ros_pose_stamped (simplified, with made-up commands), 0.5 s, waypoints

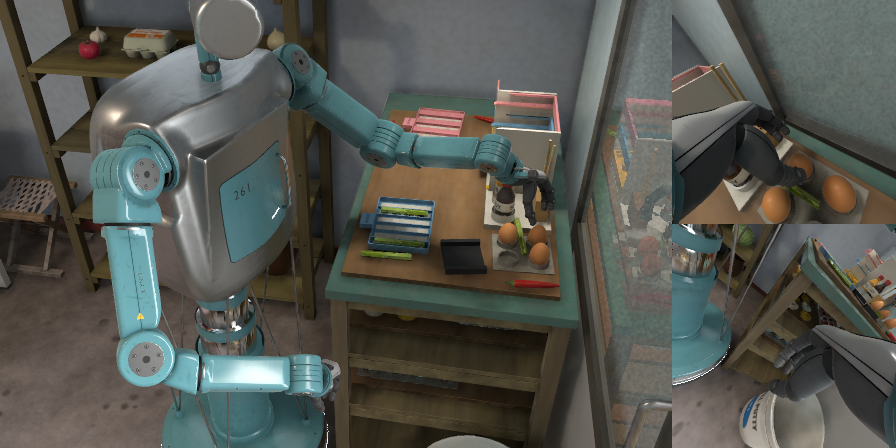R 351 -117 683, 0 0 -100, -10 100 0, 19, tips 15 30 124, 24 64 125, 6 64 126. L 604 451 894, 36 -6 -93, -16 -99 0, 57, tips 15 -11 125, 24 -83 125, 7 -83 125. Base. Camera 872 -911 1836, -42 69 -59, 87 50 -3
right_pose: {position: {x: 0.3508, y: -0.1174, z: 0.6833}, orientation: {x: -0.048, y: 0.999, z: 0.001, w: 0.002}}
right_gripper: {position: 0.0191}
right_thumb: {thumb_x: 0.0146, thumb_y: 0.0299, thumb_z: 0.1242}
right_index: {index_x: 0.0240, index_y: 0.0639, index_z: 0.1255}
right_middle: {middle_x: 0.0062, middle_y: 0.0642, middle_z: 0.1256}
left_pose: {position: {x: 0.6044, y: 0.4511, z: 0.8935}, orientation: {x: 0.979, y: -0.079, z: 0.187, w: 0.015}}
left_gripper: {position: 0.0567}
left_thumb: {thumb_x: 0.0150, thumb_y: -0.0111, thumb_z: 0.1245}
left_index: {index_x: 0.0242, index_y: -0.0829, index_z: 0.1251}
left_middle: {middle_x: 0.0066, middle_y: -0.0827, middle_z: 0.1255}
base: {forward: 0.0000, left: 0.0000, turn_left: 0.000}

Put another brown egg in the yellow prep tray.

right_pose: {position: {x: 0.3504, y: -0.1172, z: 0.6834}, orientation: {x: -0.048, y: 0.999, z: 0.002, w: 0.002}}
right_gripper: {position: 0.0193}
right_thumb: {thumb_x: 0.0147, thumb_y: 0.0295, thumb_z: 0.1244}
right_index: {index_x: 0.0240, index_y: 0.0637, index_z: 0.1254}
right_middle: {middle_x: 0.0061, middle_y: 0.0642, middle_z: 0.1256}
left_pose: {position: {x: 0.6064, y: 0.4507, z: 0.8389}, orientation: {x: 0.982, y: -0.070, z: 0.175, w: 0.013}}
left_gripper: {position: 0.0571}
left_thumb: {thumb_x: 0.0151, thumb_y: -0.0108, thumb_z: 0.1245}
left_index: {index_x: 0.0242, index_y: -0.0830, index_z: 0.1251}
left_middle: {middle_x: 0.0065, middle_y: -0.0825, middle_z: 0.1255}
base: {forward: 0.0000, left: 0.0001, turn_left: 0.000}
